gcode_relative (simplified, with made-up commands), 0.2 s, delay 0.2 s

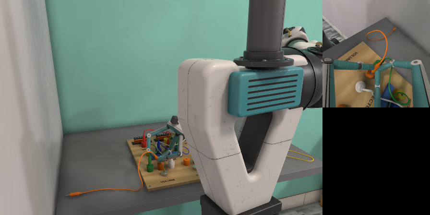R 426 7 34, -9 67 -74, 99 13 0, 5, tips 0 -11 165, 4 7 166, -4 7 166. Base. Camera -316 320 516, 86 -40 -31, -43 -90 -1

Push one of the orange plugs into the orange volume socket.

G91 G1 X0.1 Y-3.1 Z0.3 A-0.7 B0.0 C0.0 S2.6
